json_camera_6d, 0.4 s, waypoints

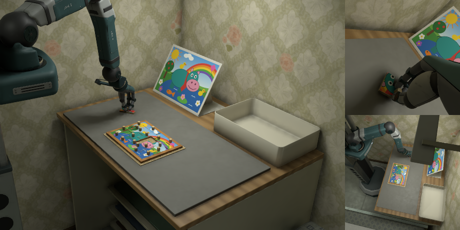R -206 -35 1850, -2 89 45, 52 -38 76, 5, tips 15 36 124, 21 58 125, 4 52 125. Camera 850, 2 -89 -45
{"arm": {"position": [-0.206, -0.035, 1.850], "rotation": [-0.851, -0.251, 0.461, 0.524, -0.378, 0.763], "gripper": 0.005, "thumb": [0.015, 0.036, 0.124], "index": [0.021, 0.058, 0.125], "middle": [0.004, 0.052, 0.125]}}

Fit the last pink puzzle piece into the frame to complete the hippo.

{"arm": {"position": [-0.182, -0.072, 1.815], "rotation": [-0.718, -0.418, 0.556, 0.688, -0.303, 0.660], "gripper": 0.000, "thumb": [0.016, 0.042, 0.123], "index": [0.021, 0.054, 0.124], "middle": [0.004, 0.051, 0.125]}}
